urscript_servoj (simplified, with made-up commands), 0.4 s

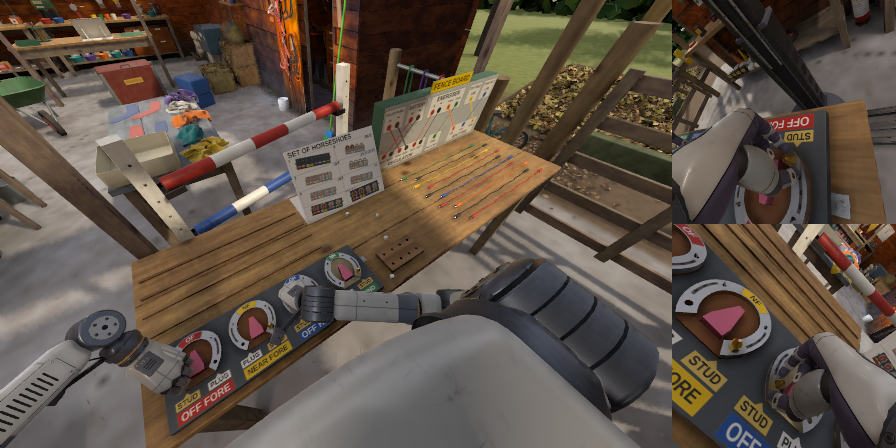R joints 7 30 -50 121 -2 -74 46, 396 -84 909, 0 -1 -100, 98 21 0, 10, tips 15 29 124, 16 65 125, 6 43 74, -10 40 66, -22 39 59. L joints 46 47 -72 90 95 -89 -113, 392 235 908, 0 1 -100, 86 50 0, 10, tips 15 -29 125, 15 -65 125, 7 -43 73, -10 -41 65, -22 -39 60. Torso joints 864. Base. Camera 116 -44 1573, 55 -37 -75, -55 -83 0
right: servoj([0.1137, 0.5254, -0.8763, 2.1119, -0.0408, -1.2935, 0.8047])
right: rq_move(228)
right: set_thumb([0.015, 0.029, 0.124])
right: set_index([0.016, 0.065, 0.125])
right: set_middle([0.006, 0.043, 0.074])
right: set_ring([-0.010, 0.040, 0.066])
right: set_little([-0.022, 0.039, 0.059])
left: servoj([0.7979, 0.8275, -1.2518, 1.5647, 1.6619, -1.5448, -1.9783])
left: rq_move(227)
left: set_thumb([0.015, -0.029, 0.125])
left: set_index([0.015, -0.065, 0.125])
left: set_middle([0.007, -0.043, 0.073])
left: set_ring([-0.010, -0.041, 0.065])
left: set_little([-0.022, -0.039, 0.060])
set_torso([0.864])
set_base([0.000, 0.000, 0.0000])

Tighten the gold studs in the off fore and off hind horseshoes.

right: servoj([0.1198, 0.5508, -0.8792, 2.1151, -0.0043, -1.2528, 0.7728])
right: rq_move(248)
right: set_thumb([0.015, 0.034, 0.124])
right: set_index([0.016, 0.058, 0.125])
right: set_ring([-0.010, 0.040, 0.065])
right: set_little([-0.021, 0.039, 0.058])
left: servoj([0.7856, 0.8384, -1.2399, 1.5688, 1.6714, -1.5198, -1.9464])
left: rq_move(252)
left: set_thumb([0.014, -0.035, 0.125])
left: set_index([0.015, -0.059, 0.125])
left: set_middle([0.006, -0.043, 0.074])
set_base([0.000, 0.000, -0.0003])
